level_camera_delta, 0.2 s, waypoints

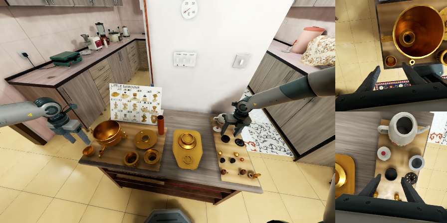R 411 632 454, 0 100 0, 99 0 -14, 73. L -497 566 356, 0 100 0, 99 0 -11, 80. Camera 1509, 0 68 73, 100 0 0

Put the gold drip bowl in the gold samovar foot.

R500500500500500500500 L499541500501502500500
